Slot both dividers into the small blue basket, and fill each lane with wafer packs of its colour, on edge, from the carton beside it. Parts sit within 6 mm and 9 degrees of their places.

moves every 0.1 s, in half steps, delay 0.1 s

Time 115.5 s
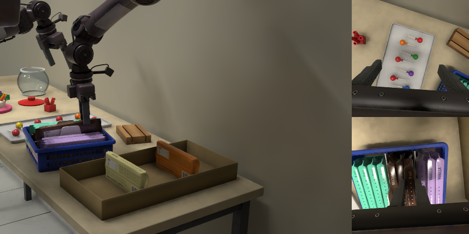C516 R436614610506600503545500410018e482504570 L401583687529593524574494433110e320566619

R496524498
R496510498
R498502498
hold
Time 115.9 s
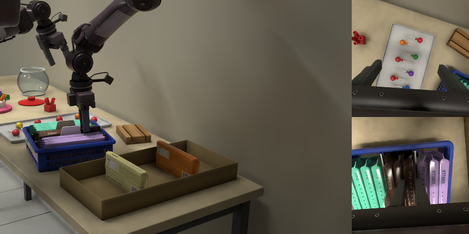C516 R435619610506600503545500410018e481508570 L401583686529593524574494433110e320566619

hold
R498498500502500500506
hold
hold
hold
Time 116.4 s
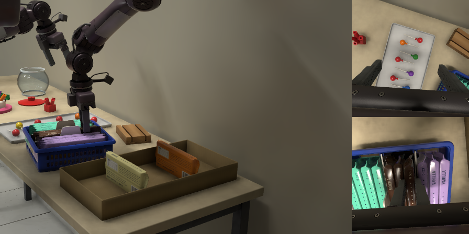C516 R436619610506600504545500410018e481508570 L401583687529593524574494433110e320566619

hold
hold
R498496498
R498478498498500504500
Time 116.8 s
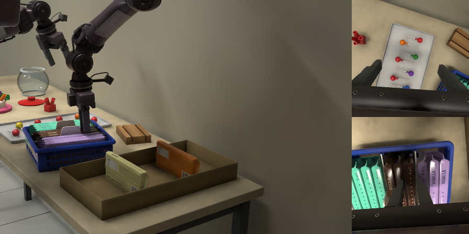C516 R435619610506600504545500410024e481508570 L401583686529593524574494433110e320566619

R498456500496500508500e508468494
R502430502496500508500
R508412504496500508500
R516404506
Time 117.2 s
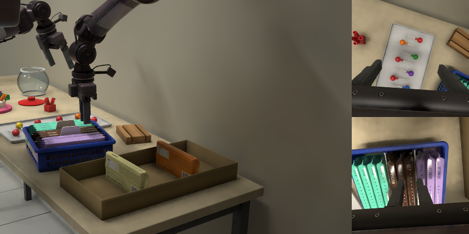C516 R436610610502600501545500411024e483502568 L401583687529593524574494433110e320566619

R520408509
R518430509
R512454506
R504476502
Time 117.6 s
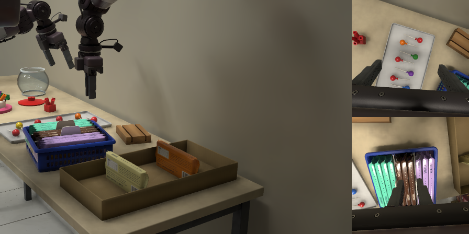C516 R440591612500600501545501410024e485491562 L401583686529593524574494433110e320566619

hold
hold
hold
hold
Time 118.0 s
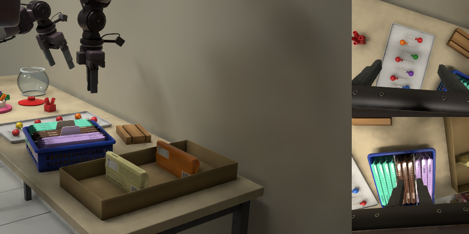C516 R441588612500600500544500410024e485490561 L401583686529593524574494433110e320566619

hold
hold
hold
hold
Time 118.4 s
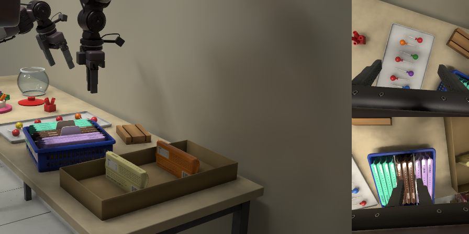C516 R441588612500600500544500410024e485490561 L401583686529593524574494433110e320566619

hold
hold
hold
hold
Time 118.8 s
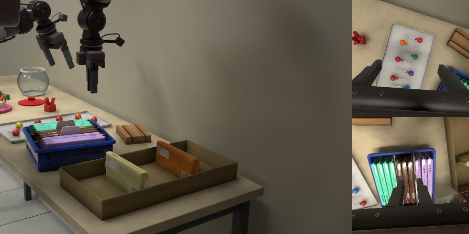C516 R441588612500600500544500410024e485490561 L401583686529593524574494433110e320566619

done
